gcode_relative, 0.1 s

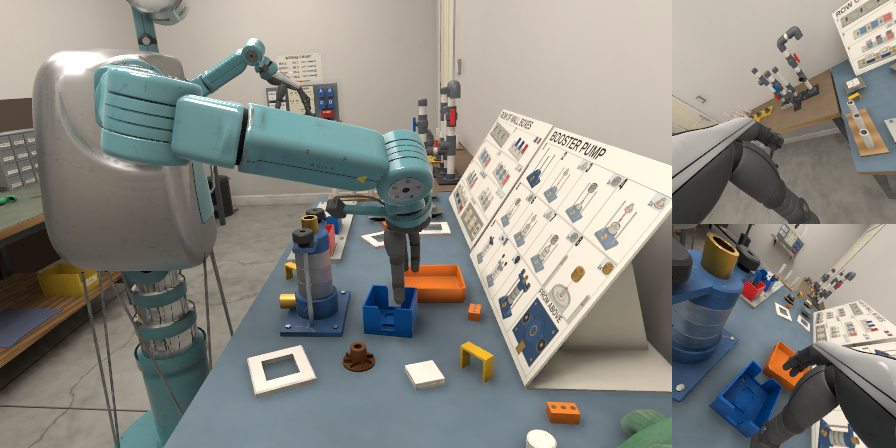R 459 -452 80, 0 0 -100, 48 88 0, 93, tips 15 -7 124, 21 101 125, 4 100 125. L 420 470 282, 0 0 -100, -96 -26 0, 96, tips 15 12 123, 21 -106 124, 4 -106 125. Base. Camera 241 -1037 382, 19 93 -31, 97 -22 -7

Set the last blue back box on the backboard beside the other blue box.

T1 G91 G1 X-0.1 Y-0.1 Z-7.0
